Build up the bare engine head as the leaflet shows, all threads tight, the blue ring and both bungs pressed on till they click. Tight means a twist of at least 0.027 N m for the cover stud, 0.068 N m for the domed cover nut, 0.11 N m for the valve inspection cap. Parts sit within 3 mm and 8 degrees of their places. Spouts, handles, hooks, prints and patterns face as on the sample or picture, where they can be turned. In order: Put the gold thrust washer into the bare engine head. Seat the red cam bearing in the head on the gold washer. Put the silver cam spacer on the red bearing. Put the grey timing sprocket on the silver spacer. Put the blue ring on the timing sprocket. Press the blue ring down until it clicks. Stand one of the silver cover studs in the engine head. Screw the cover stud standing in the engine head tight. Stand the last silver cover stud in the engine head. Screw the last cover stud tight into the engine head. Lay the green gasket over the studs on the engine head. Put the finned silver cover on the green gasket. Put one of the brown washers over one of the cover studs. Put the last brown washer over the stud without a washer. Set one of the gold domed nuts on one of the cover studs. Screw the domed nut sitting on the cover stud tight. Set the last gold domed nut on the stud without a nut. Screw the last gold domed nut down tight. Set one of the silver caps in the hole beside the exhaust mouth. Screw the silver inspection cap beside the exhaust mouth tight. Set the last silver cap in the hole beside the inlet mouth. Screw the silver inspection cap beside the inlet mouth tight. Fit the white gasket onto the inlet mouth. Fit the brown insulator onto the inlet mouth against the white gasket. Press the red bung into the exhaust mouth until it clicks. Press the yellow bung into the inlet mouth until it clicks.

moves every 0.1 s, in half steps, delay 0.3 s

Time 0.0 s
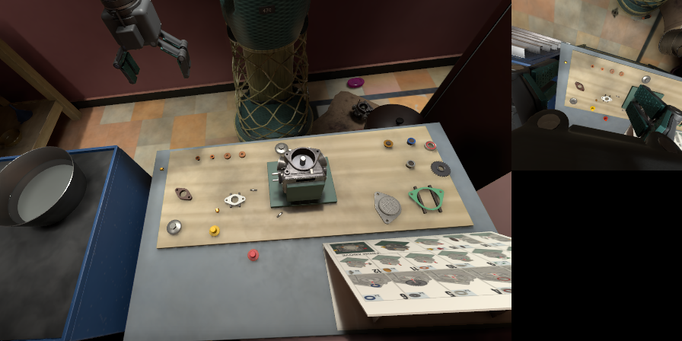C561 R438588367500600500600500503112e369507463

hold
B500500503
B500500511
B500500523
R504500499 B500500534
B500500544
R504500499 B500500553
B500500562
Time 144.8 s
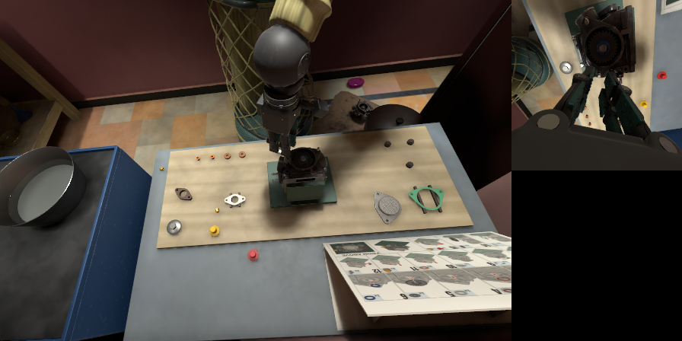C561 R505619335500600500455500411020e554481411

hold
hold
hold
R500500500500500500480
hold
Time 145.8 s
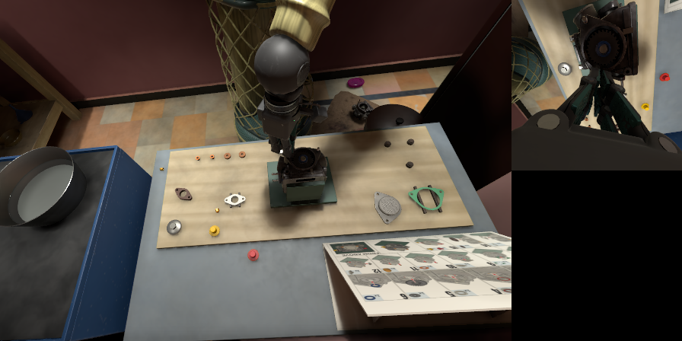C561 R505622334500600500455500411004e553483409

R504500507501568502500e541534516
R506500508500588500500
R508500507500598500500e545544518
R508500507500600500500e546546520
R509500505500598500500e540542518
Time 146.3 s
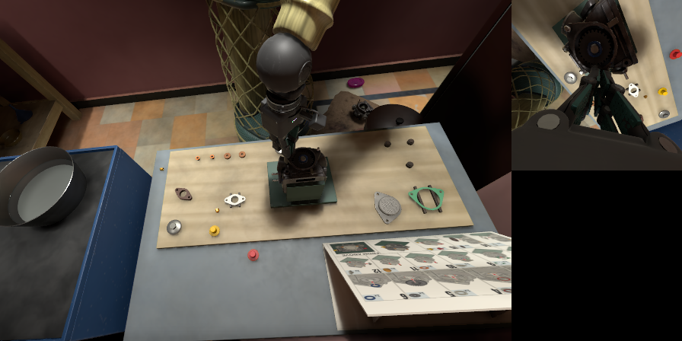C561 R505622335499600500424499436004e558486411

R510500503500596500500e533538514
R508500502502580501500e526530512
R506500502500556500500e517522507
R504500501500530500500
hold
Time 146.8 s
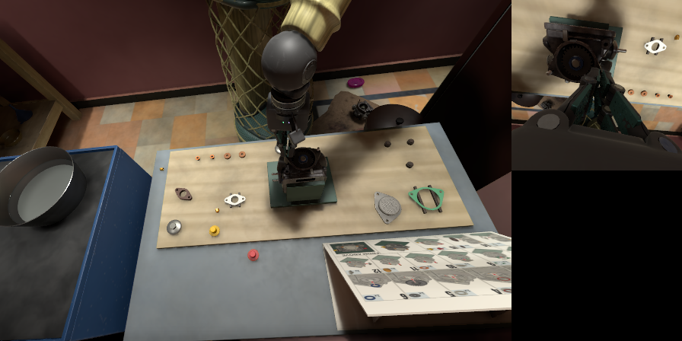C561 R508622336499600500402500521004e569497416

hold
R501500502500500500510
R501500502500500500507
hold
hold
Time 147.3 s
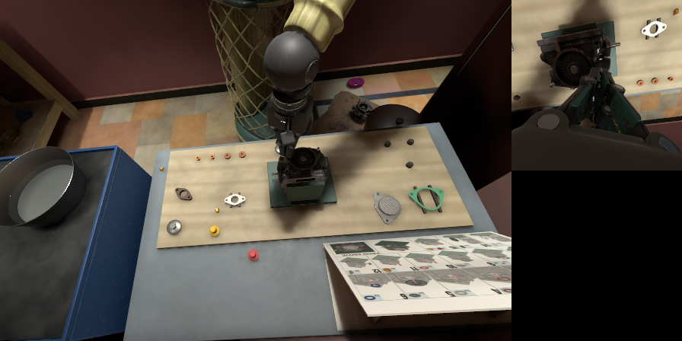C561 R508622336499600500408499540005e571500417

R500498500500496500500
R498498501500476500500
R495498503500452500500
R491500502500426500500e478474489
R489500501500408500500e471470485
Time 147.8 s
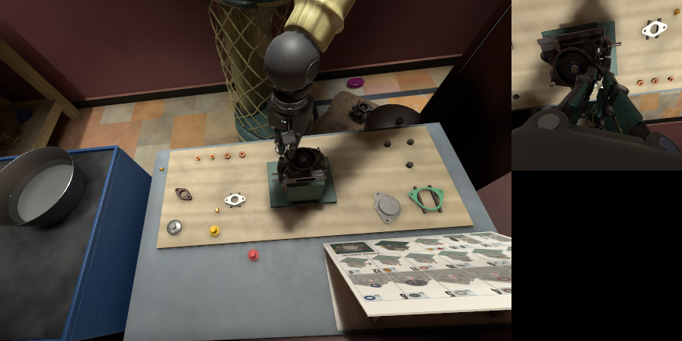C561 R508622336499600500407499537013e571500417

R490500499500400500500e465464483
R492498498500394500500e460460482
R491498495500392500500e454458480
R492498493500390500500e450458479
R492498491500390500500
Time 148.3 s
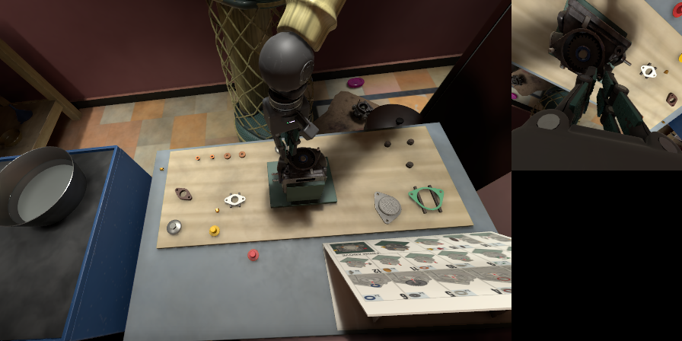C561 R506622336499600500408499460013e564492414

R495498490500388500500
R499500489500388500500
R501500490500388500500e438462477
R503498490500388500500
R507498492500388500500
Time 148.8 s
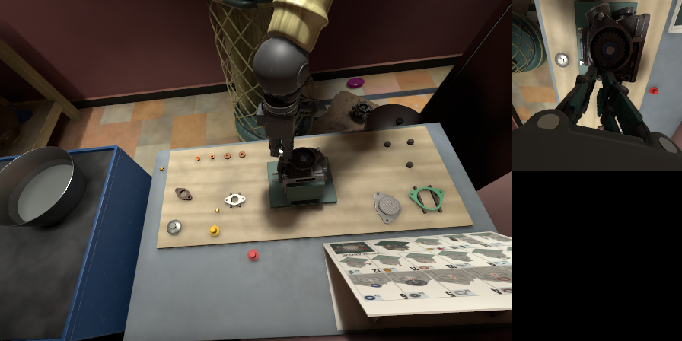C561 R504622333500600500488500401013e550480408

R507498492500390500500
R508498494500390500500
R509498497500390500500
R511498497500390500500e434478484
R513498500500390500500
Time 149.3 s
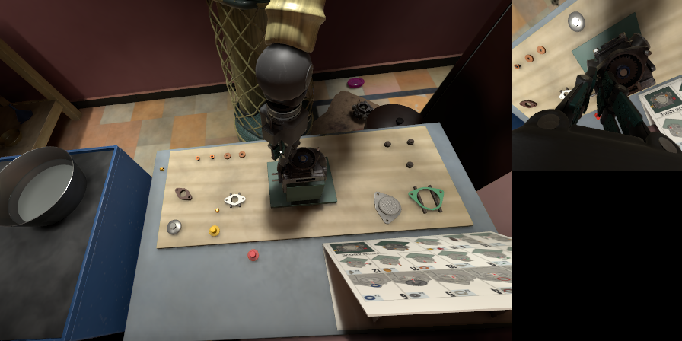C561 R505622331499600500581500441013e531470402

R513500504500388500500
R511500505500388500500
R508500507500390500500
R508498509500390500500
R507498512500390500500
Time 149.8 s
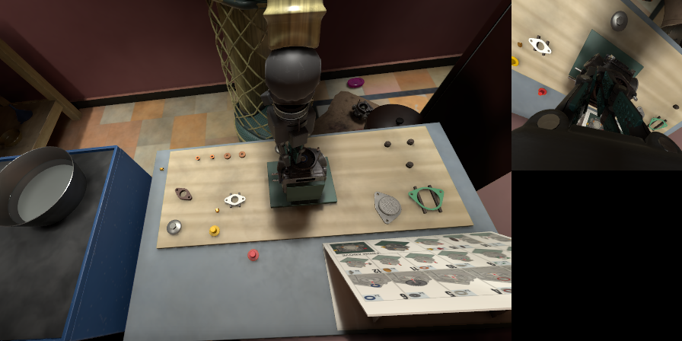C561 R509622330499600500591501541013e511464397

R505498512500388500500e431496486
R502498513500388500500e431500486
R498500512500390500500e427502487
R497500511500390500500e423506485
R495500511500390500500e420510487
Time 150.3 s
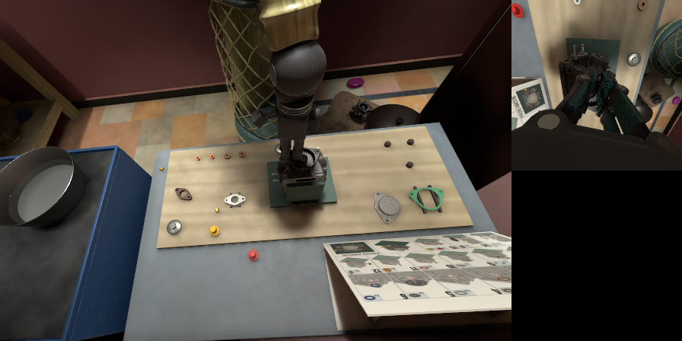C561 R510622333499600500510500600013e492462393

R493498510500390500500e417514486
R493498508502406501500e426516488
R494498505500430500500
R499500504500458500500
R502498501500484500500
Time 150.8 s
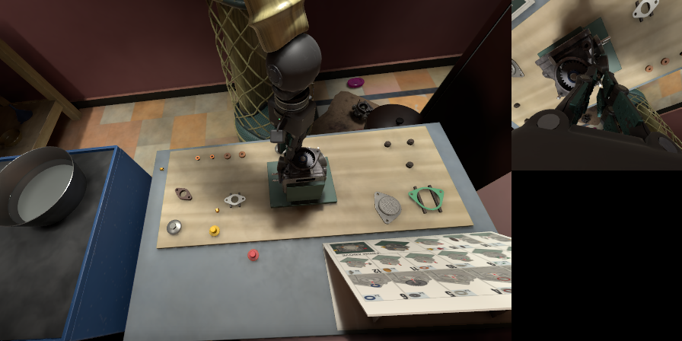C561 R509622336500600500420500559013e471464390

hold
R499500502
hold
hold
hold
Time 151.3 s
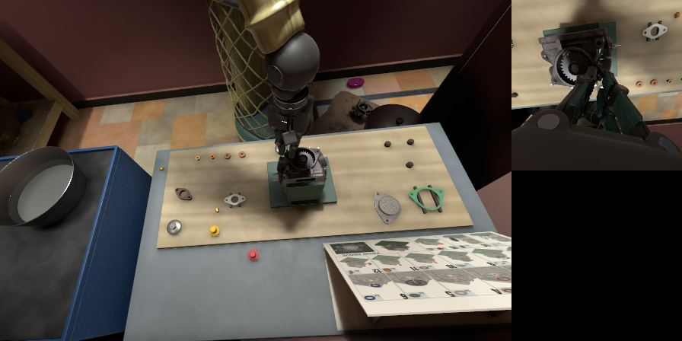C561 R509622336500600500407500536013e463466389

R499498502
hold
hold
R501498502500500500487
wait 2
R499500502
hold
